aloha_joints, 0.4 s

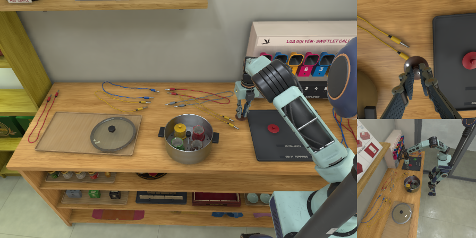R joints -50 53 -46 88 43 57 -20, 555 192 110, 1 -1 -100, 20 -98 1, 15. Torso joints 403. Base. Camera -319 443 1006, 68 4 -73, 3 -100 -3
[-0.876, 0.924, -0.808, 1.542, 0.746, 0.994, -0.346, 0.11, 0.403, 0.000, 0.000, 0.000]

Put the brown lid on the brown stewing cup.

[-1.099, 0.841, -0.849, 1.604, 0.703, 1.025, -0.162, 0.09, 0.403, 0.000, 0.000, 0.000]
